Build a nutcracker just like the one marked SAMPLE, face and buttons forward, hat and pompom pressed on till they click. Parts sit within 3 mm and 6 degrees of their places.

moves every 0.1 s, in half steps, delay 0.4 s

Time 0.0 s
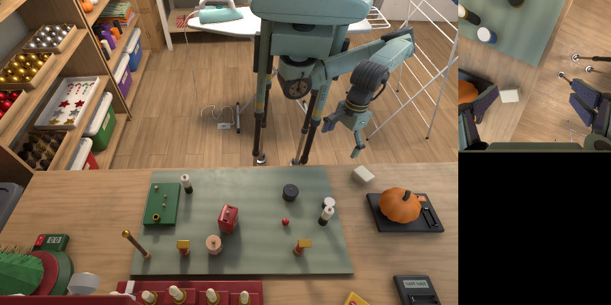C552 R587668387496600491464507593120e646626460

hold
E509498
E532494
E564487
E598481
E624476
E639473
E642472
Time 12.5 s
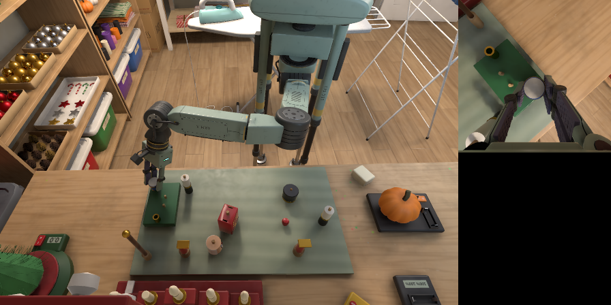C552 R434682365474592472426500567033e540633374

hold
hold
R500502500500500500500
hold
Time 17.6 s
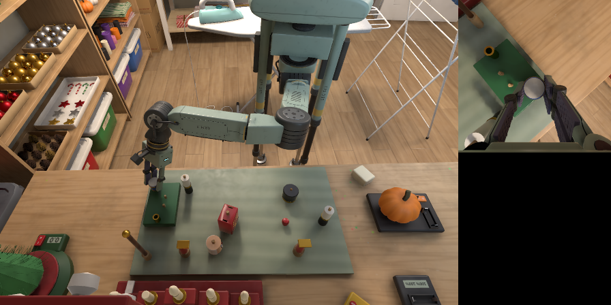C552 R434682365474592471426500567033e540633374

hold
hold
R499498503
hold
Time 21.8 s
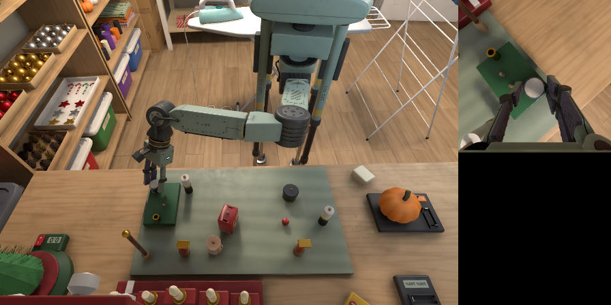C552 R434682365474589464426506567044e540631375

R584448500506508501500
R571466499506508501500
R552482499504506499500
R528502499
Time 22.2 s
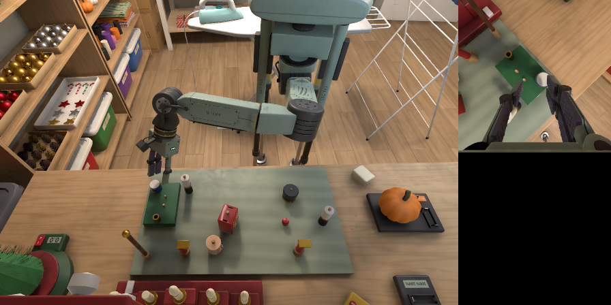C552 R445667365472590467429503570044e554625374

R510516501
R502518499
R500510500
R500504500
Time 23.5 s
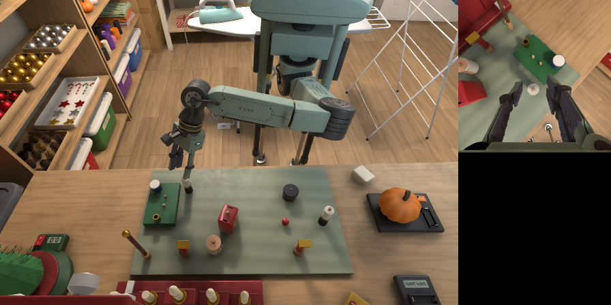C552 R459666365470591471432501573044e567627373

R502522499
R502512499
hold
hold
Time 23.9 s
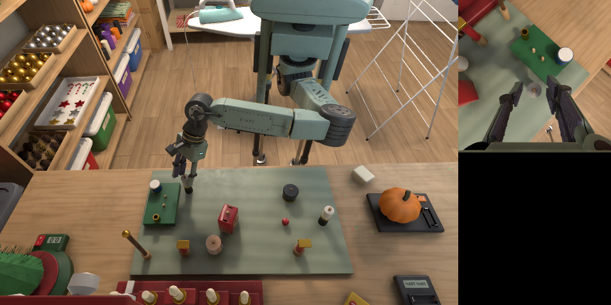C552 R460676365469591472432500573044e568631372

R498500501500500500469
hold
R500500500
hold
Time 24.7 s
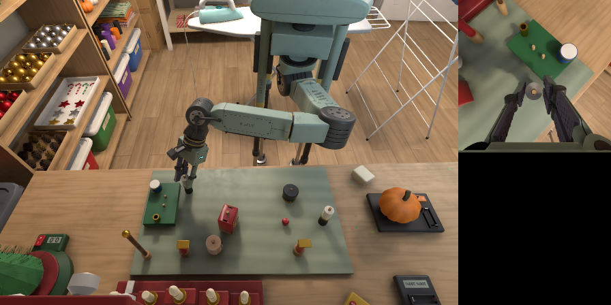C552 R460679365469591472432500573028e568632372

hold
hold
R500486500e500500500
R500470500e497492502
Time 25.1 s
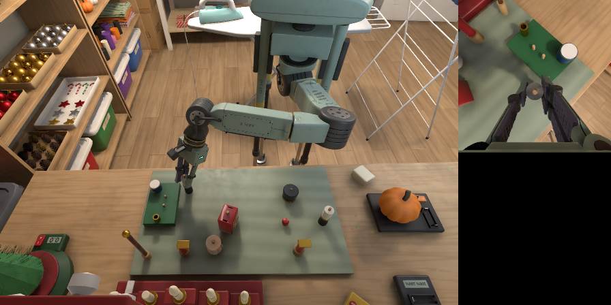C552 R460679365469591472432500573024e568632372

R494452494e491482504
R482442483
R459446460
R438458438
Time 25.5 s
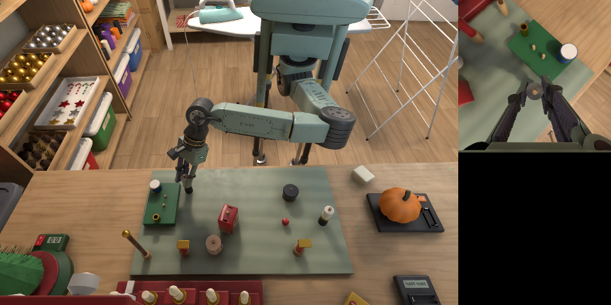C552 R460677365469591472432500573024e568632372

R429478432
R436498439
R459512460
R480520480
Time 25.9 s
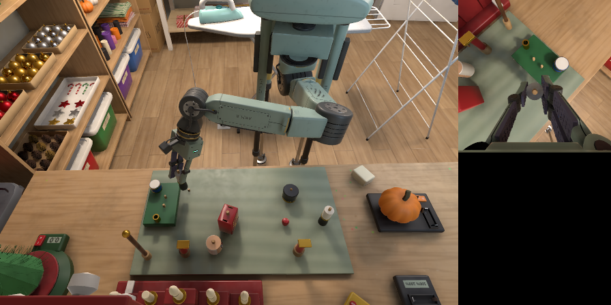C552 R454666359469591472432500573024e559628373

R493518493
R498512497
hold
R500502500
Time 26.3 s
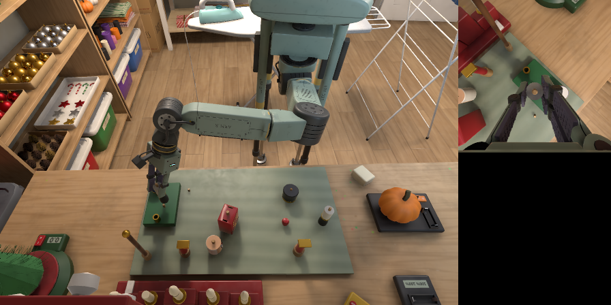C552 R443666348470591472432500573024e549629373

hold
hold
hold
hold
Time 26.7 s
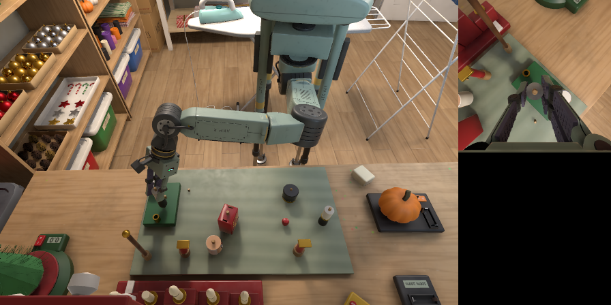C552 R442668347469591472432500573024e549630373

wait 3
R500504500
R500508500
R500512500
R500510500
R500510500
R500510500
R500512500
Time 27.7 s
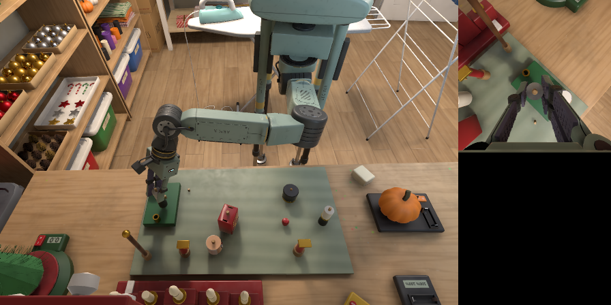C552 R442670347469591472432500573024e549631373

R500512500
R500510500
hold
hold
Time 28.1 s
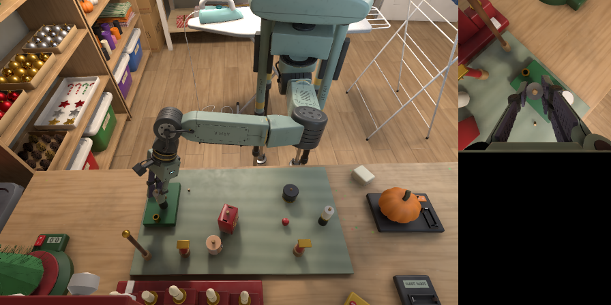C552 R442672347469591471432500573024e550632372

R500502500500498500510
hold
R500500500
hold
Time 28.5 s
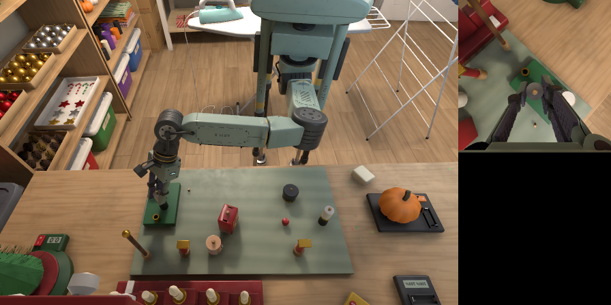C552 R442673347469591471432500573024e550632372

hold
hold
R500486500
R500468500
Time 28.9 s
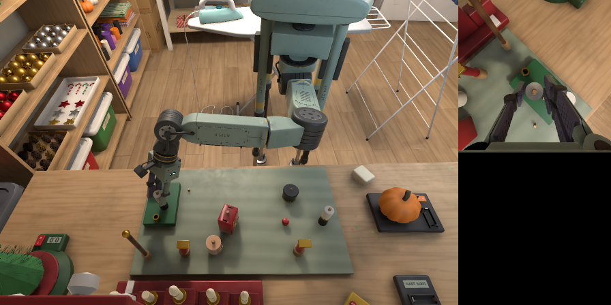C552 R442673347469591471431500573034e550632372

R500446500
R503432501
R512438500
R525454498500496500509
R555470493500490500500
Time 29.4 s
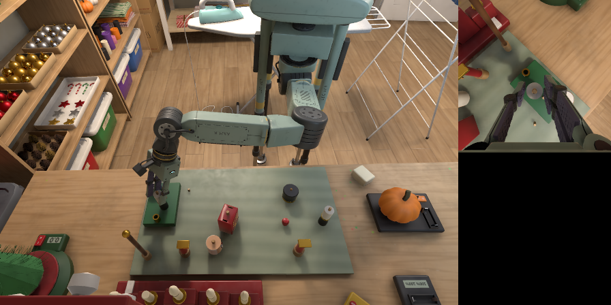C552 R442669347469591471431500573034e549629373

R585478487499486498500
R607484485502484499500e589496501
R615488486502484499500e596500504
R620494486502482499500
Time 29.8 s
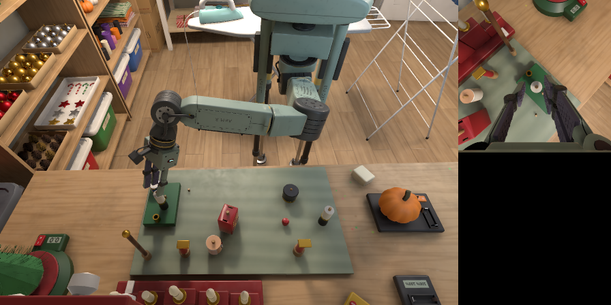C552 R446657347470591471430500571037e553624375

R623496484502482499500
R622500485502482499500
R622502485502482499500
R622504485502482499500
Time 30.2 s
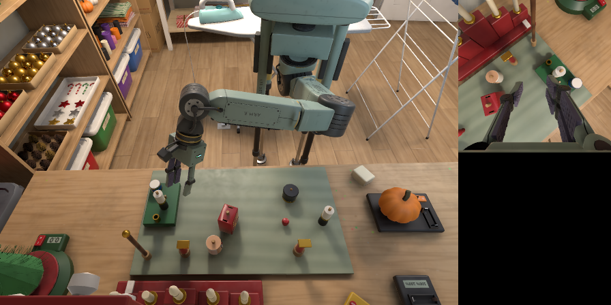C552 R469653344474591467422500563043e574623376

R622506485502480499500
R620506486501480497500e585518538
R623506486501482497500
R620506486502482499500
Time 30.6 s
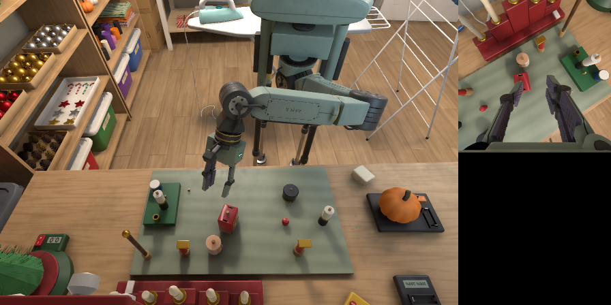C552 R495653341478591464415500552043e595624381

R622508485502482499500
R622510485502482499500
R617512485502482499500
R620516486502480499500
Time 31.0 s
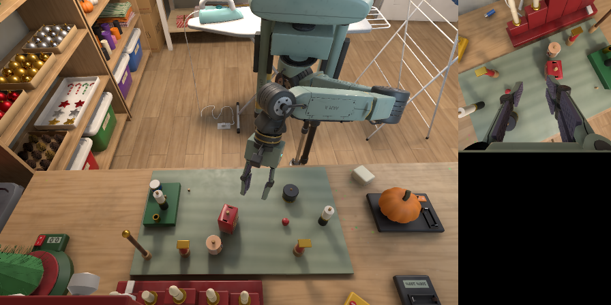C552 R520654338483591462408500540043e613628391

R613516486502482499500
R597518487502486499500
R577520490501488497500
R547522495501492497500
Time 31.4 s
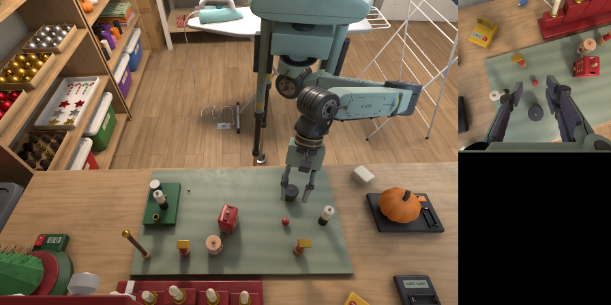C552 R546657335488591461404499527043e628633403

R521522498
R504518499e504518499
R500512500e501512497
hold
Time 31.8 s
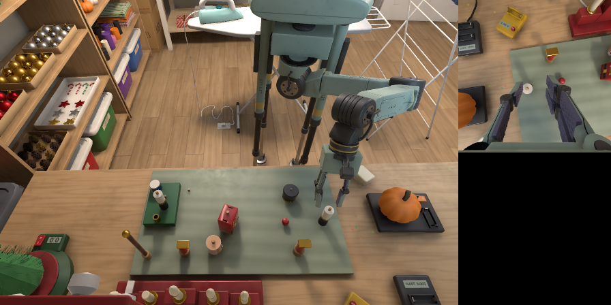C552 R565661332493592460402500517043e635637411

hold
hold
R500514500
R500532500
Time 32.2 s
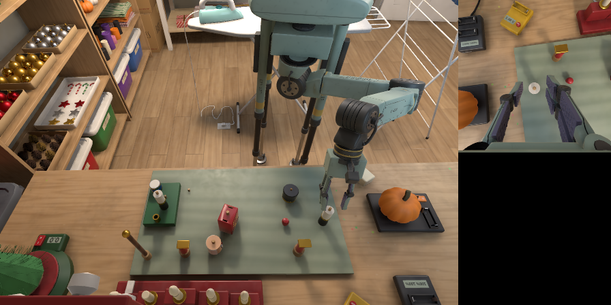C552 R567664332494592461401500517043e635640411

R500550500
R500556500
R500548500
R500538500
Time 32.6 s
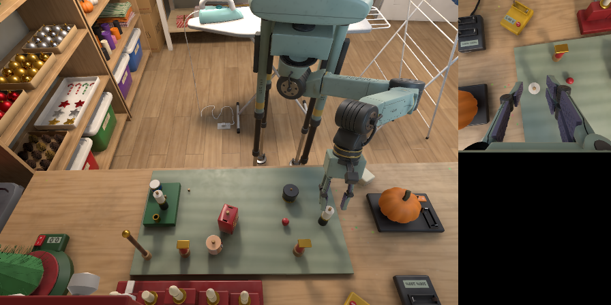C552 R566666332494592460401500517043e636641411

R500522500
R500512500
hold
hold
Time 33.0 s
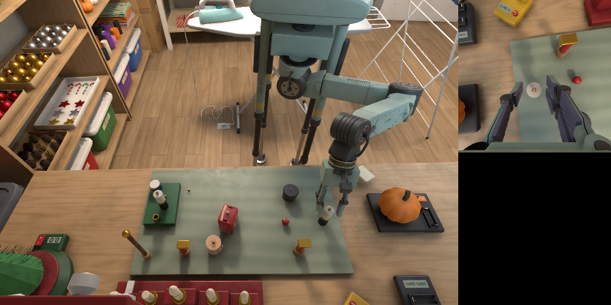C552 R566675332494592460401500517043e637645412

R500500500500498500470
hold
hold
hold
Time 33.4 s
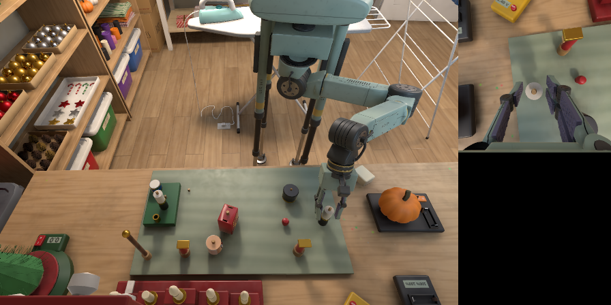C552 R567679332494592460401500517043e637647412

hold
hold
hold
hold
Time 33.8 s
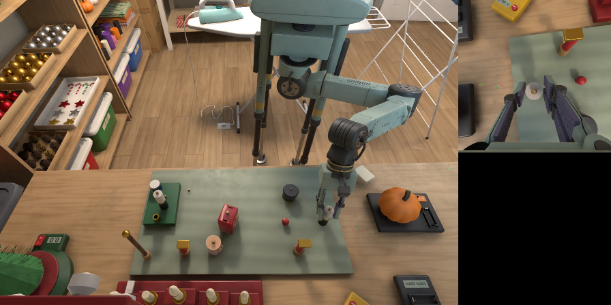C552 R567679332494592460401500516026e637647412

hold
hold
R500484500
R498470501
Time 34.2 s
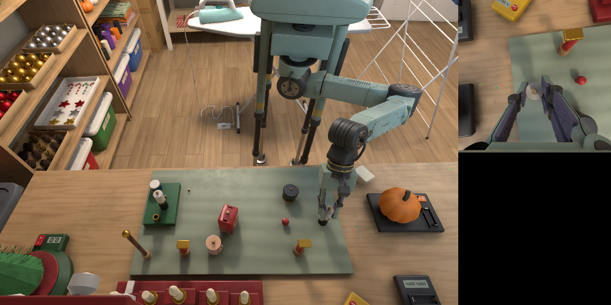C552 R567679332494592460401500516024e637647412

R487460506
R471456514
R445456529500502500500
R419456541
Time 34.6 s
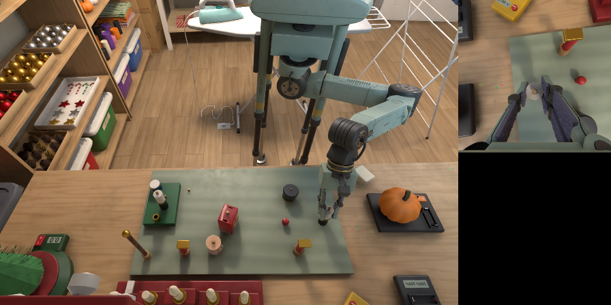C552 R567678332494592460401500516024e637646412

R402462548500502500500
R394466550
R390468551
R389470546501502502500e432458447
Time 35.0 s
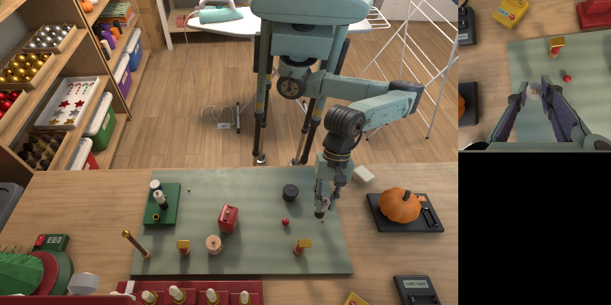C552 R558668337494592460401500517024e633638407

R384474543501504502500
R386478537
R381480533500502500500
R378482530e394466452
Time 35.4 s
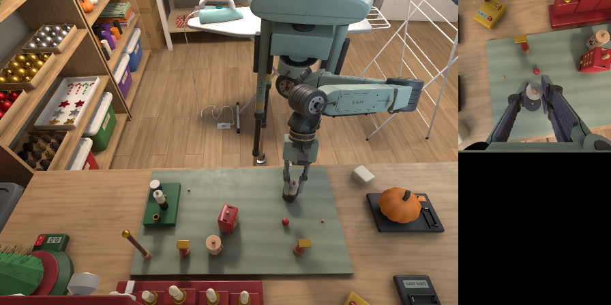C552 R538661346494592460401501517024e624629400

R380484521498502501500e387496445
R378488515e384500452
R377492509501502502500e383490467
R374494504e381484480
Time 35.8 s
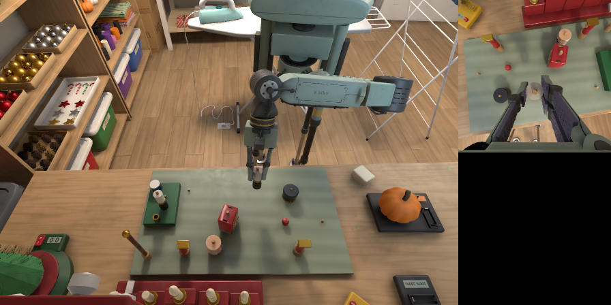C552 R513656354493592461402501519024e605619389

R375498499498504501500e382490489
R374504494
R376514490
R380524488499502503500
